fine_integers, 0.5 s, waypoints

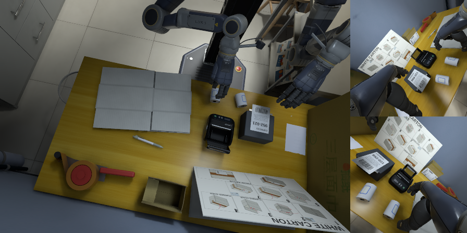R 423 -62 876, 0 0 -100, 100 8 0, 78, tips 15 0 124, 23 93 125, 6 93 125, -10 41 66, -22 39 59. L 427 166 963, 0 0 -100, -91 42 0, 96, tips 15 12 123, 21 -106 124, 4 -106 125, -13 -107 122, -28 -104 102. Base. Camera 834 -220 1645, -30 1 -95, -20 98 7
42266,-6229,87572,-21277,-23051,18,7812,1535,-5,12426,2343,9336,12500,637,9279,12477,-987,4057,6577,-2152,3874,5945,42709,16598,96285,-16870,26485,1,9600,1506,1202,12308,2110,-10570,12422,401,-10623,12529,-1254,-10690,12154,-2814,-10437,10222,0,0,0

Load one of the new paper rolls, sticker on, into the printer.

42253,-5661,87088,-21562,-22868,-81,7822,1541,-5,12429,2340,9354,12498,609,9318,12495,-998,4054,6524,-2132,3876,5953,42696,16596,96290,-16872,26489,-10,9600,1501,1198,12309,2112,-10566,12424,401,-10620,12530,-1257,-10690,12154,-2816,-10436,10223,-1,-22,0
